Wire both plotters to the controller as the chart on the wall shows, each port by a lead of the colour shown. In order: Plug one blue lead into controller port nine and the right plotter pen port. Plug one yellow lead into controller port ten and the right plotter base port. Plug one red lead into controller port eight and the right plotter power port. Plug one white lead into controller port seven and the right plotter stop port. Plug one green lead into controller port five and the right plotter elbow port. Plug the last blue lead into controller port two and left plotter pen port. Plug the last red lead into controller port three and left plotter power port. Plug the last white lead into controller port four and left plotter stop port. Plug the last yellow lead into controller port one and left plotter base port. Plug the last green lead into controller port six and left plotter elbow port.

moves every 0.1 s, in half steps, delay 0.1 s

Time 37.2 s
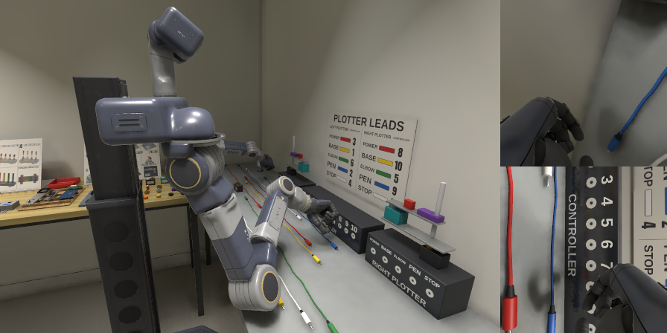C516 R566610436556573461561496579002t518534607i518560608m506543574r490540567l479539559e501604366 L520609614484575564404503472010t517471606i518435607m506457575r490460566l479461560e430557549

R502502500502536502500
R502502500500534500500
R502500500500534500500
R502500500502534502500e532480537
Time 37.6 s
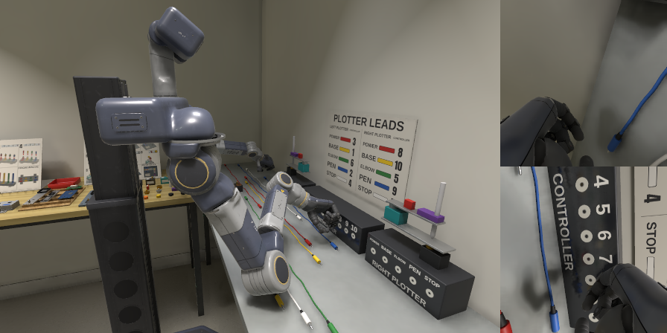C516 R566610436543574448580496560002t518534607i518560608m506543574r490540567l479539559e507601375 L520609614484575564404503472010t517471606i518435607m506457575r490460566l479461560e430557549

R504502499502534502500
R504502499502534502500
R504502499502532500500
R502500498500518500500
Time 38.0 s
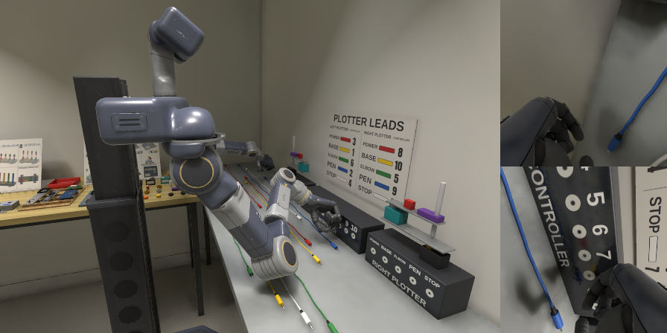C516 R566611436527576440593496536002t518534607i518560608m506543574r490540567l479539559e513597383 L520609614484575564404503472010t517471606i518435607m506457575r490460566l479461560e430557549

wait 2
R502500498500500500500i500501500
hold
Ri500502499
Re527480493
